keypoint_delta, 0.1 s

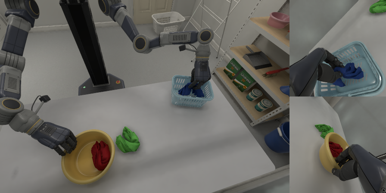R -271 562 143, 18 96 -24, 96 -22 -19, 6, tips 16 34 125, 21 56 126, 4 54 125, -12 54 122, -28 51 109. L 278 517 440, -1 100 1, -7 -1 100, 0, tips 13 -36 125, 27 -49 125, 5 -52 126, -10 -43 56, -22 -42 51. Camera 633, 4 82 57, 100 -5 0

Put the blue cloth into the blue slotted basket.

R500500500506499499494502501t500516495i499489496m500497499r500497499l500501500 L499537500501500500501501500t505468486i493512494m500516492r500500500l501500500
